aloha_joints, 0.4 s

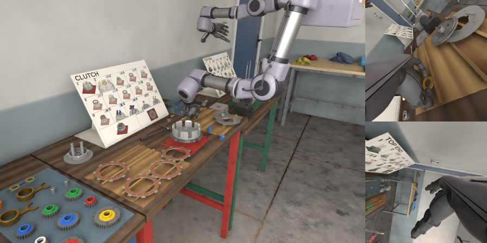R joints 71 -4 17 104 97 -152, 643 -365 338, -59 -67 -45, 68 -71 16, 96, tips 15 -12 123, 26 105 124, 5 106 125, -16 106 122, -40 102 103. L joints 2 6 89 41 -72 -82, 448 216 8, 19 4 -98, -30 96 -2, 17, tips 15 -23 109, 23 -67 110, 5 -44 65, -12 -41 57, -27 -39 53. Torso joints 599. Base. Camera -244 1084 492, 60 -70 -40, -75 -66 2
[0.039, 0.099, 1.550, 0.709, -1.249, -1.434, 0.18, 0.015, -0.023, 0.109, 0.023, -0.067, 0.110, 0.005, -0.044, 0.065, -0.012, -0.041, 0.057, -0.027, -0.039, 0.053, 1.247, -0.067, 0.295, 1.816, 1.686, -2.654, 1.00, 0.015, -0.012, 0.123, 0.026, 0.105, 0.124, 0.005, 0.106, 0.125, -0.016, 0.106, 0.122, -0.040, 0.102, 0.103, 0.599, 0.000, 0.000, 0.000]

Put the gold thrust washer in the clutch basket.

[-0.003, 0.132, 1.764, 0.698, -1.357, -1.288, 0.02, 0.016, -0.028, 0.107, 0.023, -0.063, 0.108, 0.005, -0.044, 0.063, -0.012, -0.042, 0.057, -0.027, -0.039, 0.051, 1.252, -0.068, 0.285, 1.817, 1.685, -2.649, 1.00, 0.015, -0.012, 0.123, 0.026, 0.105, 0.124, 0.005, 0.106, 0.125, -0.016, 0.106, 0.122, -0.040, 0.102, 0.103, 0.599, 0.000, 0.000, 0.000]
